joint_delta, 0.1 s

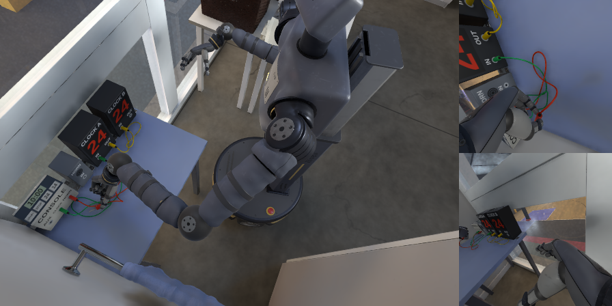R joints -16 19 23 106 79 -67 -1, 417 -269 91, 5 81 -58, 100 -7 0, 96, tips 15 -12 123, 21 106 124, 4 106 125, -13 107 122, -28 104 102. L joints 51 43 -66 79 30 -68 -35, 623 383 79, 22 80 -55, -51 58 64, 2, tips 15 -36 123, 16 -60 124, 7 -44 66, -10 -42 58, -21 -40 53. Torso joints 635. Base. Camera 232 559 1052, -2 -42 -91, -99 -14 9

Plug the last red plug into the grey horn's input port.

Rt500500500 L509493481507512520426498t500498499i501502500m500500500r500500499l500500500 B500500500
